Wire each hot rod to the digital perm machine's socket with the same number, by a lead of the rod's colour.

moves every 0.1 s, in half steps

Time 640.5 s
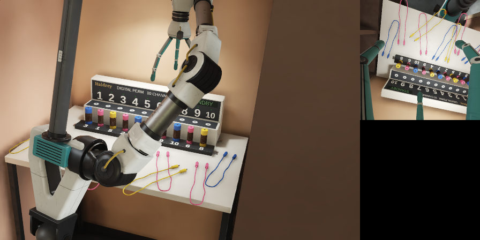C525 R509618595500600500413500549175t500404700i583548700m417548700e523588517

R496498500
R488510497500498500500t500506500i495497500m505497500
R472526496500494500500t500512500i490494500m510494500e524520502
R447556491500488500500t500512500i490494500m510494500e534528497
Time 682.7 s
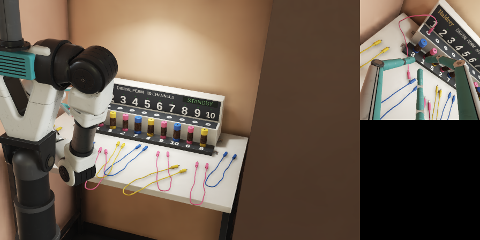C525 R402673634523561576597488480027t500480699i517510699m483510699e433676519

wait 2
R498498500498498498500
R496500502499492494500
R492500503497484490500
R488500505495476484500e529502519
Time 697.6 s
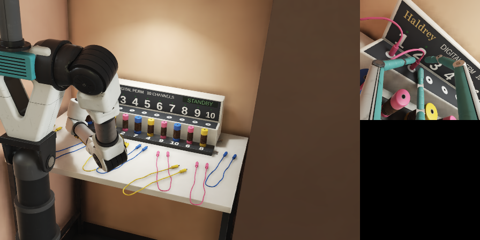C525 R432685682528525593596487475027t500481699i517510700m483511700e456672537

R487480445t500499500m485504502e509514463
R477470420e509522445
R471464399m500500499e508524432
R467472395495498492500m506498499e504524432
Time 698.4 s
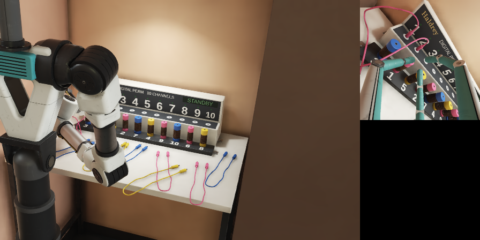C525 R426681656528538588590457490028t500480700i517510700m482510700e458677523

R484516448421454411500e518482550
R486520449419446413500e523478558
R486522449419438417500e522472566
R488522451418432423500e524468568
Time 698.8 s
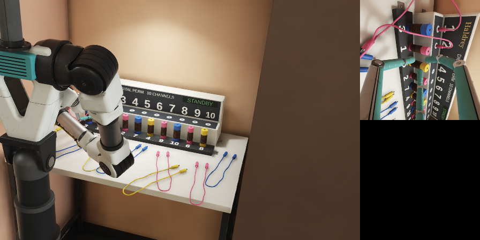C525 R424685648528559576560428534028t500480700i518510700m483510699e462674532

R488524453418426429500e524464570
R488524453419420435500e526460570
R488524453421414441500e528458571
R490524453422410449500e528456567
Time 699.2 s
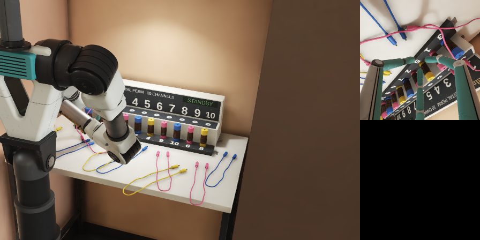C525 R422692637526581553497446584028t500480700i518510700m483510699e467667543

R490526453423406457500e529454563
R490528457423400465500
R489532459426400472500
R491540465439416481500
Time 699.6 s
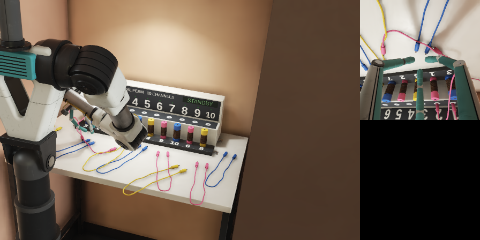C525 R420698628521594527441490580028t500480700i518510700m483510699e471660553

R492548471457438490500
R494548479474464496500
R495540488
R497526494
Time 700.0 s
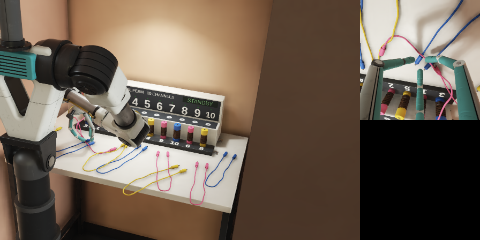C525 R420706625520597517425504566028t500480700i518510700m483510699e473658555

R498512498
hold
hold
R498506500
R498516500
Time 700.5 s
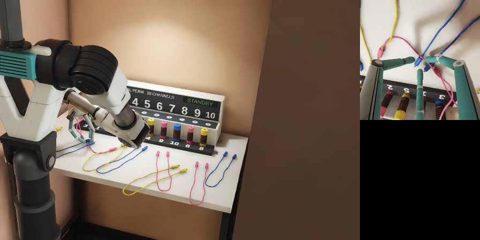C525 R420707625519597517425503566028t500480700i518510700m483510699e473658555

R498532500
R498544502
R500544502
R500536500t500503500i498500501m502499500
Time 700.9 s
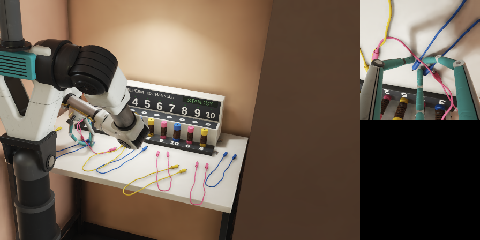C525 R419712625519597518425503566024t500480700i513506696m483510699e473659554

R504530500t500505500i501501503m504498500
Ri502501503
Ri502500503m504498500
Rm503498500
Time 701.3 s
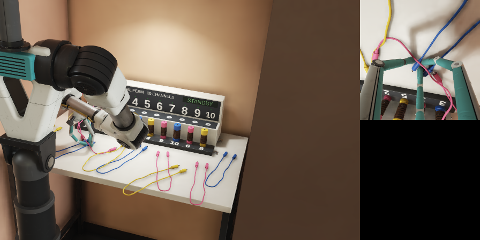C525 R419712625520596517425504566018t500482699i509506696m486508699e472659554

Ri502500503m503498500
Ri502500503m503498500
Ri502500503m503498501
Ri501499503m504498501
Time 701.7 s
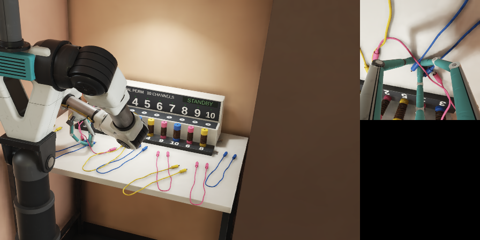C525 R420712625520596517425504566012t500482699i505504697m490506700e472659554

Rt500499501i501499503m504497500
Ri500499502m506496499
Ri500499502
Rt500499500i499500502m507497499
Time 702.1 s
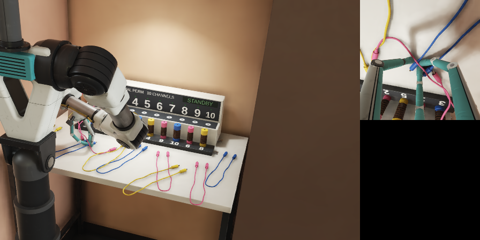C525 R419712625520596517425504566010t500480699i504502698m491504700e472659554

Ri503502502
Rt500499501
Rt500498501
Rm507498499
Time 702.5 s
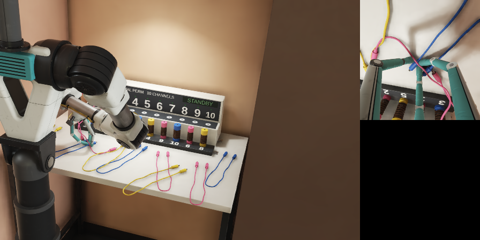C525 R419712626520596518425503566010t500479699i504501697m492503700e472659554

hold
Rt500499501i502503502m504500499
Rt500510497i489496496m517493493
Rt500521493i476488488m530485485
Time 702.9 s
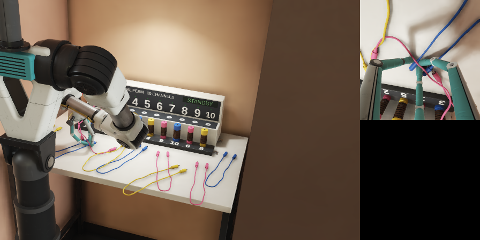C525 R419713626520596518425503566009t500479698i503501697m492503700e472659554

Rt500529489i468482481m539479477
Rm536480479
Rt500524491m536481480
Ri471485483
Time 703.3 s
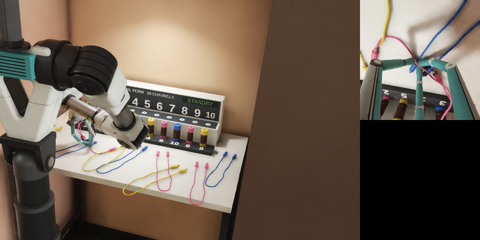C525 R420713626520596518425503566003t500484696i501498696m495501697e473659554

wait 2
R500516496
R500504496
R500486496
R500468496
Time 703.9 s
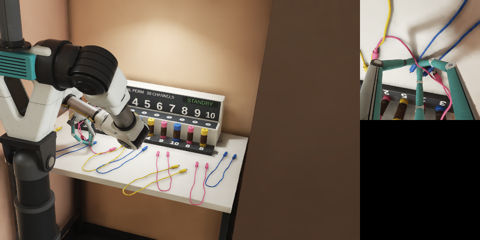C525 R420712626520597517425503566002t500485696i501498696m495502698e473659554

R498458496
R496458496t500516495i479490489m527485486
R496474498t500514496i481491490m525486487
hold
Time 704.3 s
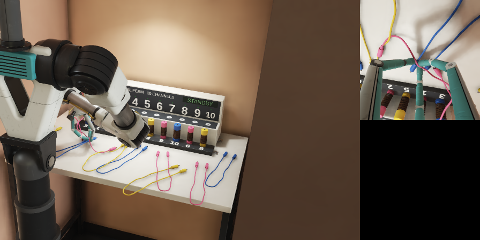C525 R420707625519597517425503566003t500484696i501498696m495502698e473658555

hold
hold
hold
hold
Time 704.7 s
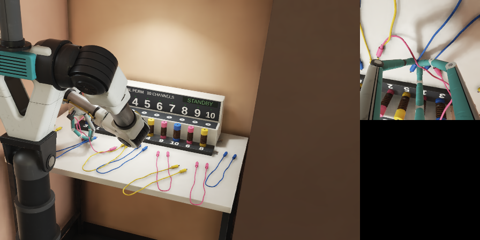C525 R420706625519597517425503566003t500484697i501498696m495502698e473658555

hold
hold
R498508498
R498518498
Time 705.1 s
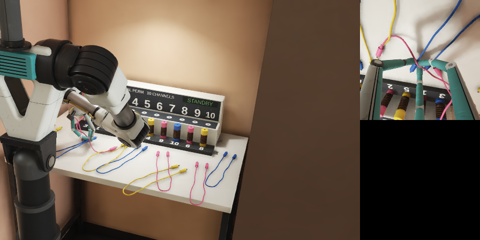C525 R420707625519597517425503566003t500484697i501498696m495502698e473658555

R498526498
R498526498i481491491m525486488
R498518498t500508498i490497496m515492493
Rt500496501i509508501m495504499
